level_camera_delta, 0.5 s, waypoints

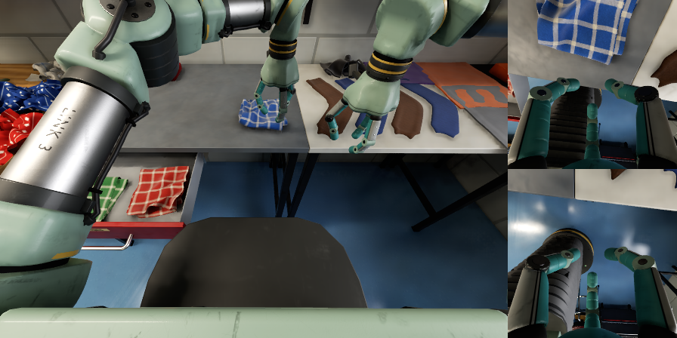R 222 303 330, 0 100 0, 91 0 -42, 43, tips 0 -30 146, 26 15 147, -26 15 147. L 62 323 466, 0 100 0, 76 0 65, 44, tips 0 30 147, 26 -15 147, -26 -15 146. Base. Head 0 52. Camera 1202, 0 78 62, 100 0 0

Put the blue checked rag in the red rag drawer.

R500500501500500500499t500500500i500500500m501500500 L499501501500500500499t500500500i500500500m500500500 B607490502
